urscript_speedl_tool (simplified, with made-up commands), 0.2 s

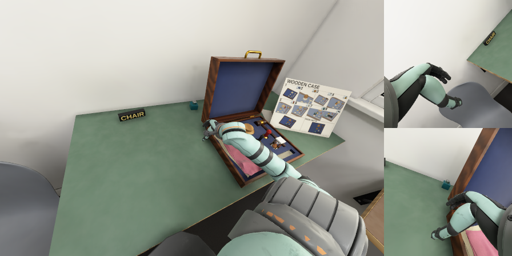R 133 439 416, -31 93 20, 9 -18 98, 66, tips 13 0 105, 18 78 106, 3 79 106. L -450 244 8, -9 97 25, 32 26 -91, 49, tips 12 -8 105, 18 -70 105, 3 -70 105. Base. Head -41 35. Camera 505, 12 71 70, 99 -16 0

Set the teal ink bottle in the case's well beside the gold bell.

right: speedl(in_tool([0.182, 0.061, 0.091, -0.02, 0.10, 0.30]), a=5)
right: rq_move(45)
right: set_thumb([0.000, 0.000, 0.000])
right: set_index([0.000, 0.000, 0.000])
right: set_middle([0.000, 0.000, 0.000])
left: speedl(in_tool([0.000, 0.000, 0.000, 0.00, 0.00, 0.00]), a=5)
left: rq_move(102)
left: set_thumb([0.000, 0.000, 0.000])
left: set_index([0.000, 0.000, 0.000])
left: set_middle([0.000, 0.000, 0.000])
set_base([0.000, 0.000, 0.00])
set_head([0.00, 0.00])
